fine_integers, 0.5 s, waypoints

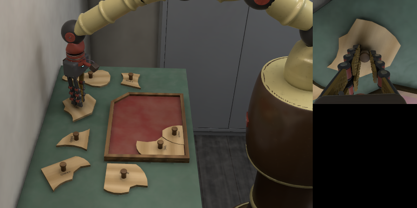R 823 -26 40, 0 0 -100, -35 -94 0, 18. Base. Camera 421 1281 1017, 7 -80 -59, -99 -11 4
82322,-2580,4014,30883,-5573,-48,1817,0,0,0

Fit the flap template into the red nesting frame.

79837,-2849,10542,31372,878,82,44,15,-17,0
